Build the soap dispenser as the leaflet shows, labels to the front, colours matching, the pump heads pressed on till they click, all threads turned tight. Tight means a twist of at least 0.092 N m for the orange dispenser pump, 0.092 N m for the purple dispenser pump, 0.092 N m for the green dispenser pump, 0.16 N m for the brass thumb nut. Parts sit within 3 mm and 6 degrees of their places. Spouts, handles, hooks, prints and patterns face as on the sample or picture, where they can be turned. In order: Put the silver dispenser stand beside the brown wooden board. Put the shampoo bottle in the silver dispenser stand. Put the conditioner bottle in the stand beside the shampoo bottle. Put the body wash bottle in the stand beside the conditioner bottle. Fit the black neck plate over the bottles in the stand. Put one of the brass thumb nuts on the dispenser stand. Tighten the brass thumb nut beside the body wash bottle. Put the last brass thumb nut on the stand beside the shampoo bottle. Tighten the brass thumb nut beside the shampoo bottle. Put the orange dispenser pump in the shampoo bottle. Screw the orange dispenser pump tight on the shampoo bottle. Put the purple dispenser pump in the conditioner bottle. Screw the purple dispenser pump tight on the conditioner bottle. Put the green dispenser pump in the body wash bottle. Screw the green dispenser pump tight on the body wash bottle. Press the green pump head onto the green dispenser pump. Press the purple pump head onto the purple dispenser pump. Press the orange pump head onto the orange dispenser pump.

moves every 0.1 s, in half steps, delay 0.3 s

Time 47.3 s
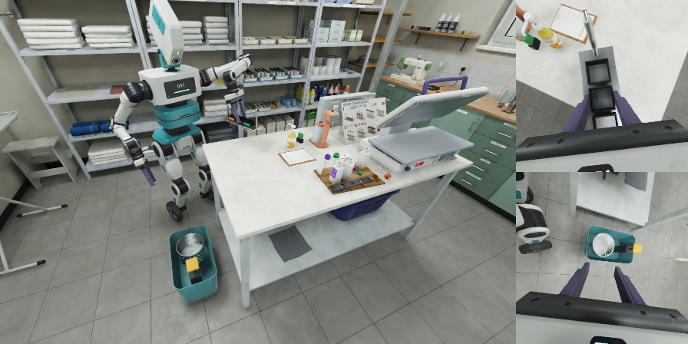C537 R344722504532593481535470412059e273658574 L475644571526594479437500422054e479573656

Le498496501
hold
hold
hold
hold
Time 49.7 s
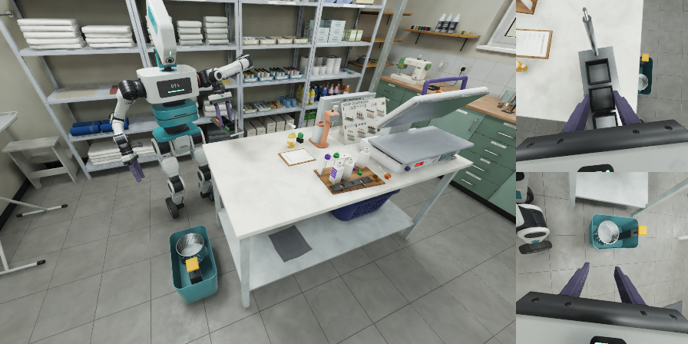C537 R314722515527593474514470406059e262658598 L450642549519594472416501446054e480572632

B486501434
R498498501 B485501431
B484501427
R498500501 L496490502 B483501424
B483501422
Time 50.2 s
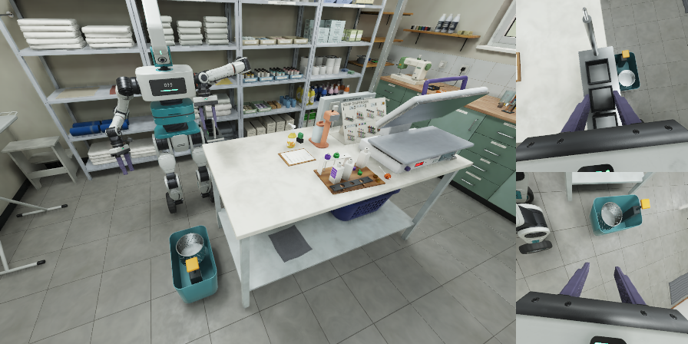C537 R288722533520593469492470405059e256658628 L429642535512594468406501467054e476572607

B482501421
B482502419
B482502418
B482501417
B482501417
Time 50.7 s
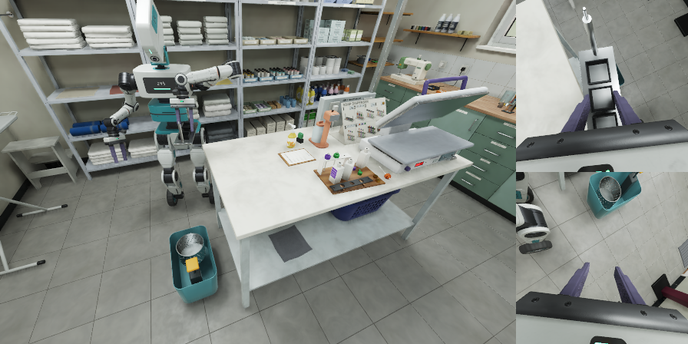C537 R261722566510593464464470412059e259658665 L395642524502594466400501497054e462572579

B482501417
B482502418
B482502419
B482501420
B483501422
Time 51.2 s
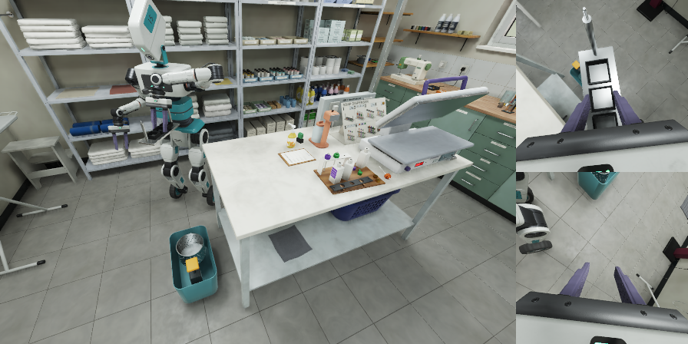C537 R244722607498593463437470428059e274658702 L358642525491594467404501529054e439572555

B484501425
B484501428
B484501430
B485501433
B486501437
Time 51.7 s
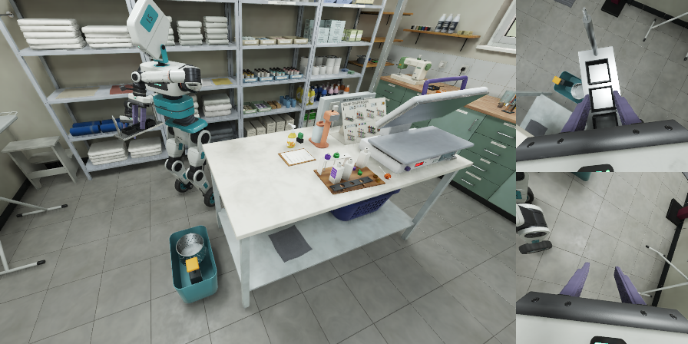C537 R241722648487593465419470450059e298658730 L326642536482594471417501556054e412572541

R500500500 B487501442
B489501446
B490500450
B490500455
R500500500 B491500461
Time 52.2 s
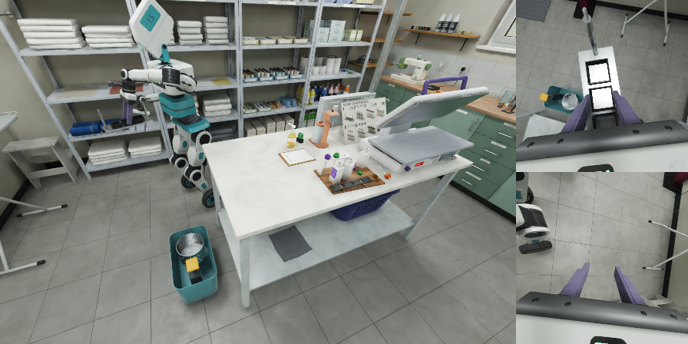C537 R249722683478593470409469472059e323658746 L302642553475594477434501575054e388572536

B492500466
L503492501 B494500471
R500500500 L503492501 B495500476
B496500482
R500500500 L504490500 B497500489
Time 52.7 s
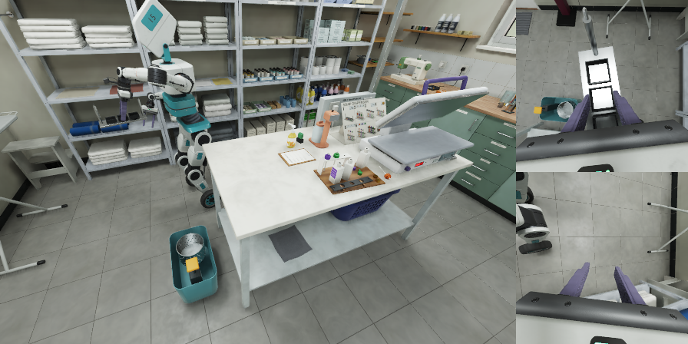C537 R256722699474593473406469484059e339658754 L292642564472594480445501583054e373572535

L503490501 B499500495
B501500499
B504500502
B508500505
B513500507
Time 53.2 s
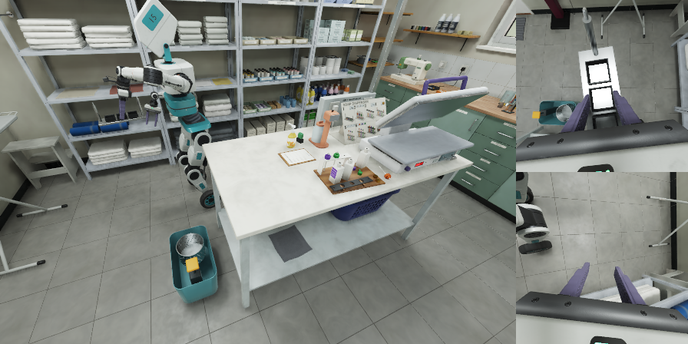C537 R258722704473593474406469488059e344658755 L289642567471594482448501585054e369572535

B518501509
L500492500 B522501511
B525500514
B529500516
R500500500 B533500517
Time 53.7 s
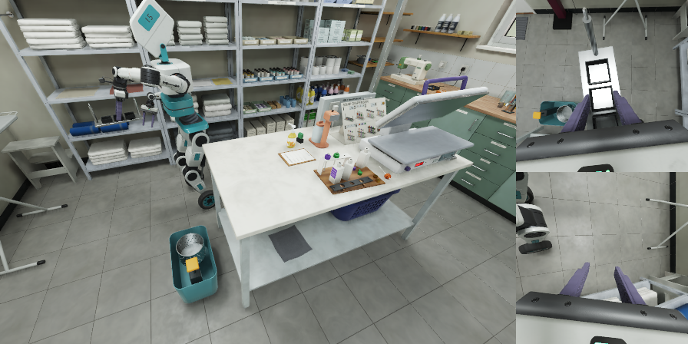C537 R250722696474593473406469485059e334658750 L286642560472594481445501584054e367572531

B536501519
B540501522
B544501524
B547501525
R500500500 B550501527
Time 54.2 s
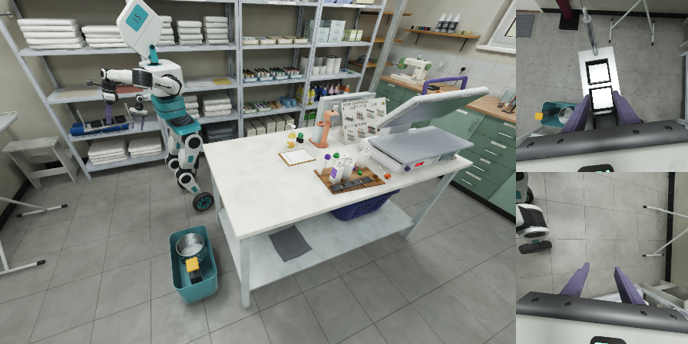C537 R232722677476593471407469478059e312658737 L278642544473594479439501580054e360572521

L503492501 B553501529
B556502530
B559502531
B561502532
R500500500 B563502534
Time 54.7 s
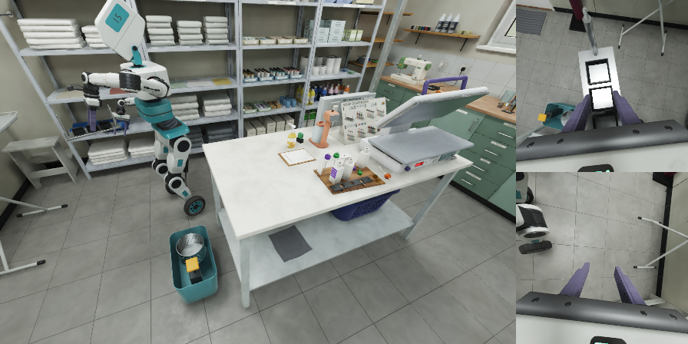C537 R208722647479593469410470469059e281658714 L268642519476594476431501573054e353572505

B565502535
B567502536
B569502537
L501490502 B571503538
B571503538
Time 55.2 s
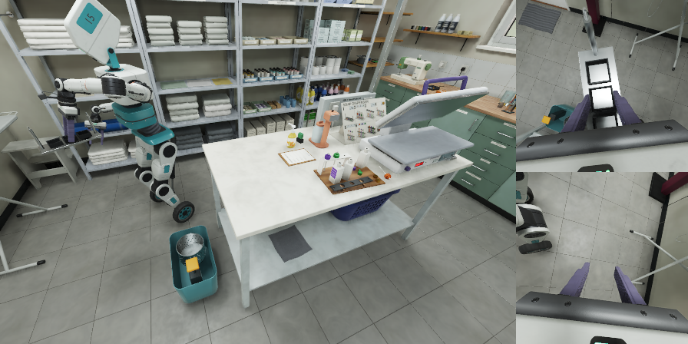C537 R183722605484593467415470457059e246658682 L259642486479594473422501563054e345572484

B572503539
B573502539
B573502539
B573503539
B573503539
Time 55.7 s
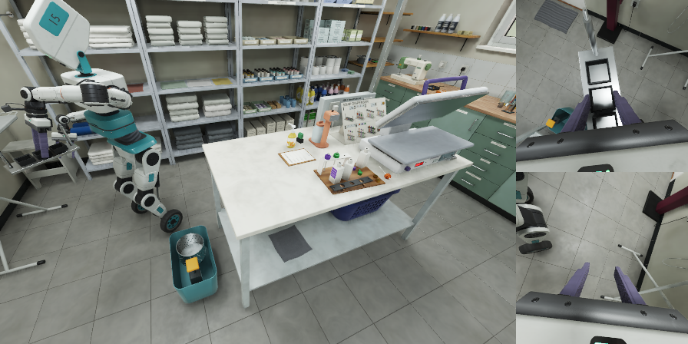C537 R161722555489593465423470444059e212658640 L254642449483594470414501550054e340572460

B573503539
B572503539
B572502539
B571502538
B569502537
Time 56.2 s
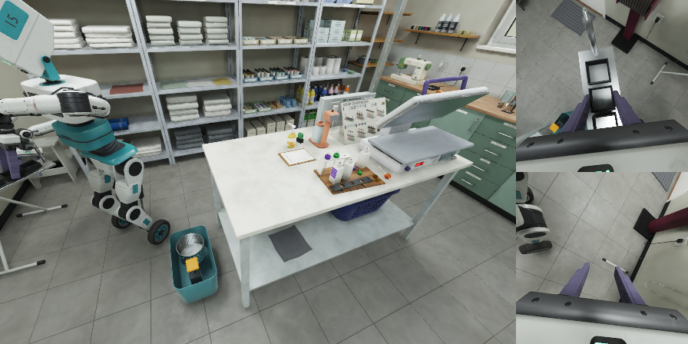C537 R148722501495593463432470433059e185658593 L255642410488594468407501537054e338572434

B567502536
B566502535
B564502534
B562502534
B559502532
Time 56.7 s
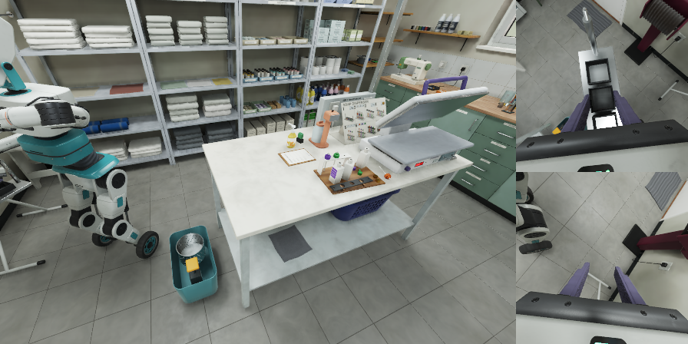C537 R142722444500593463443470423059e166658545 L263642371493594466402501521054e341572410

B557502530
B554502529
B551501528
B548501526
B545501524
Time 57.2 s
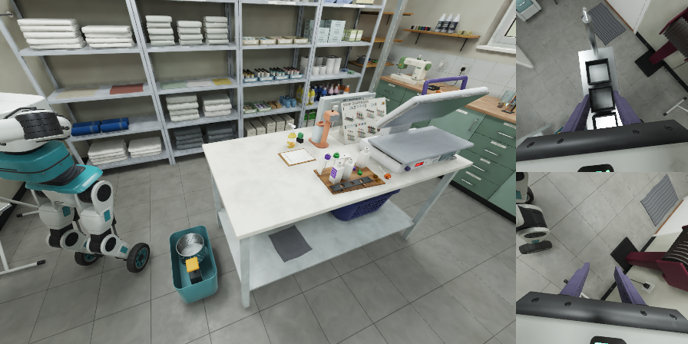C537 R144722404505593463452470418059e155658503 L272642345497594466401501511054e345572390

B541501522
B538501520
B534501518
R499500503 B530500516
L497490504 B526500514
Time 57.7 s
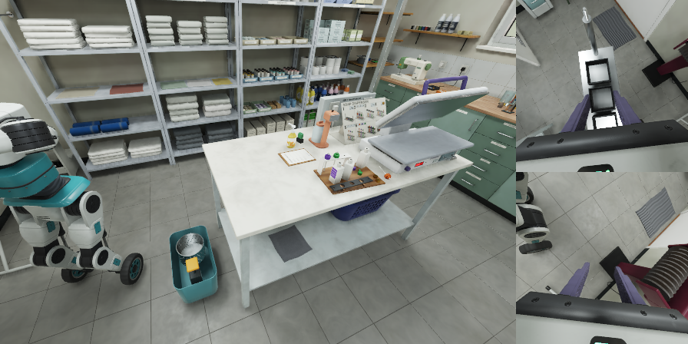C537 R148722371508593464460470414059e151658470 L281642324500594466400501501054e350572376

L497490504 B522500512
B518500510
B515500508
B510500506
B506500503
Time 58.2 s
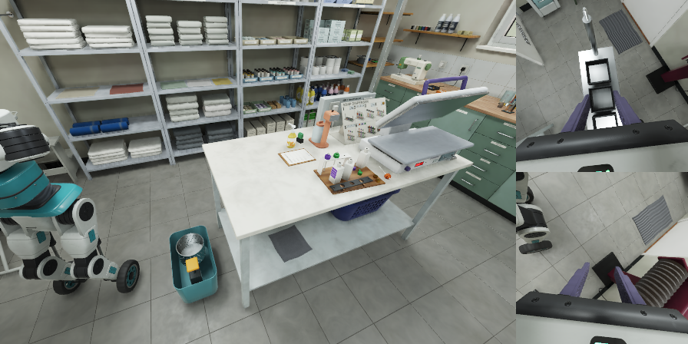C537 R153722352510593464465470412059e150658452 L288642312502594466400501496054e354572368

hold
hold
hold
B502500502
B506500505
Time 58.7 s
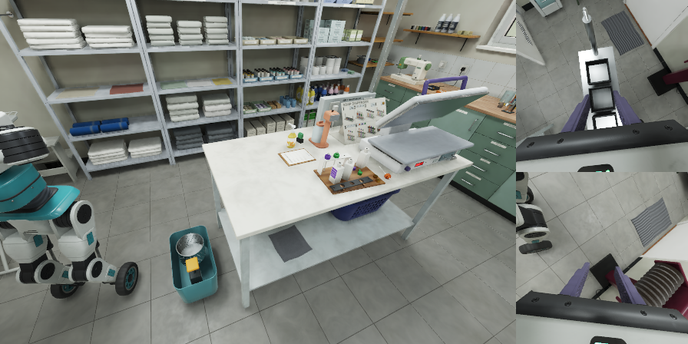C537 R153722349510593464465470411059e149658448 L289642310502594466400501495054e355572366

B510500509
B515500514
B519500519
B524501523
L501492502 B528501527
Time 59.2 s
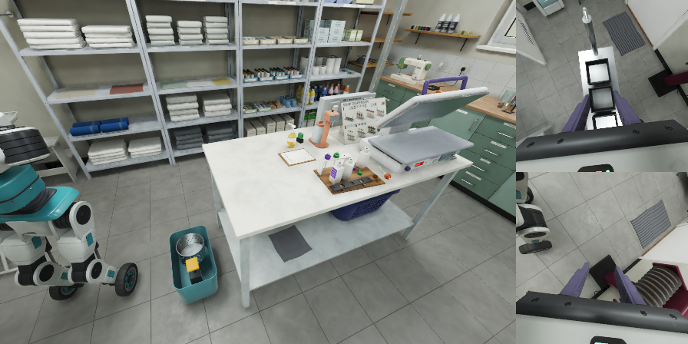C537 R156722342511593464468469410059e149658442 L292642308503594466400501492054e356572365

B532501531
R500500500 B536501535
B540501539
R502500499 B544502543
B548502546
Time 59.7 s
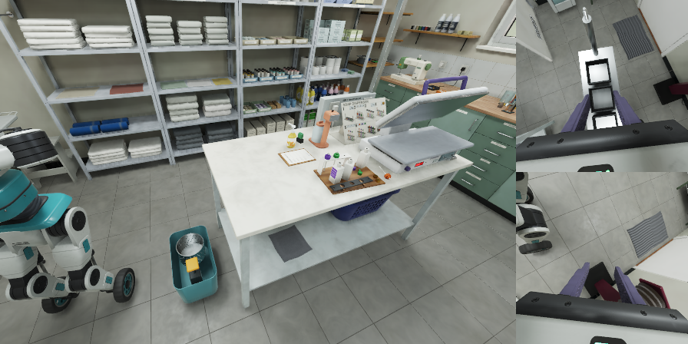C537 R167722317515593466478469407059e149658415 L306642298507594466402501481054e364572362

L501492502 B551502549
B554503552
B557503556
B560503558
B563503561
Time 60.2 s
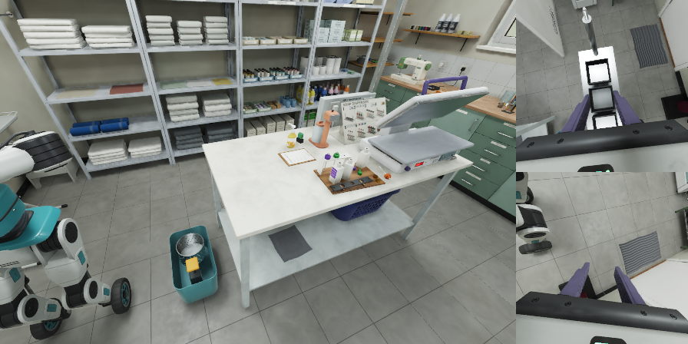C537 R195722275522593470497470405059e156658372 L335642285514594469408501462054e377572359

B565504563
B567504565
B568504566
B570505568
B571505569
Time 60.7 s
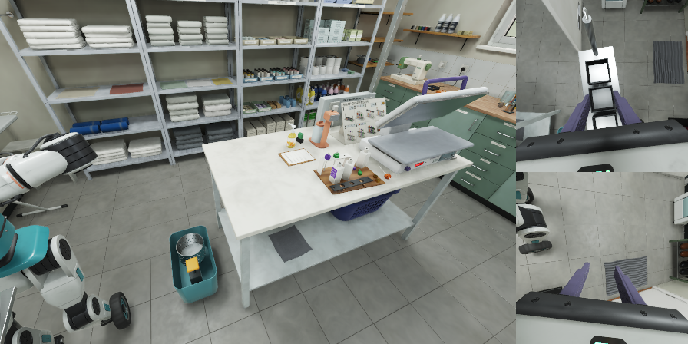C537 R233722237528593475518470406059e176658319 L368642277520594472418501442054e394572359

L499492503 B572505570
B572505570
B573504570
B573504571
B572505571
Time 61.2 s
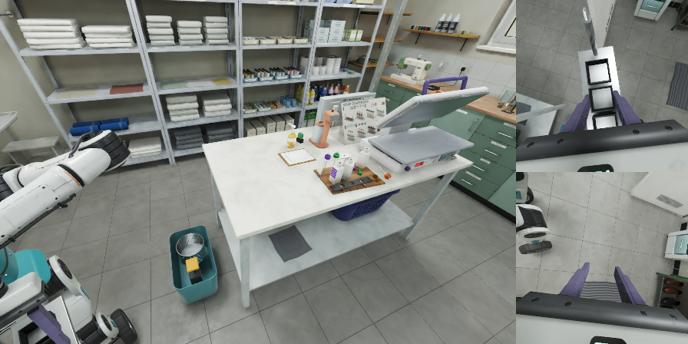C537 R297722200534593485545470416059e214658267 L413642279527594480439501421054e412572364

B572505570
B571505569
B570504567
B568504566
B566504565
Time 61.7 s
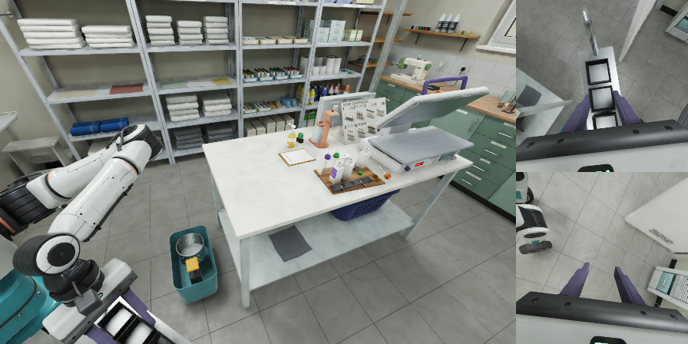C537 R356722186536593493564470430059e265658226 L450642290532594487460501408054e429572374

B565504563
B563504561
B560503558
B557503555
B554502552
